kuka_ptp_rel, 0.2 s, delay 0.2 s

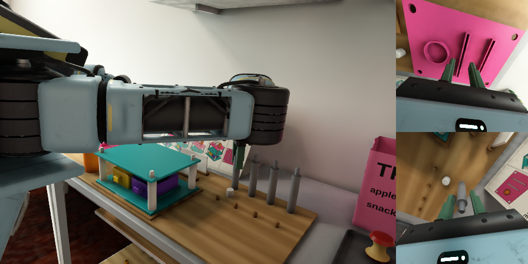R joints 114 37 -90 76 -92 87 -95, 607 -262 100, 1 0 -100, 72 69 0, 37. L joints 114 41 -95 89 88 -83 47, 560 239 73, 0 0 -100, 2 100 0, 32. Torso joints 404. Base. Camera -61 -621 417, 76 58 -29, 62 -78 5

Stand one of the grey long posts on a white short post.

R: PTP_REL {A1 0.18, A2 0.03, A3 0.07, A4 0.10, A5 0.09, A6 0.21, A7 0.06}
R: GRIP(12.0)
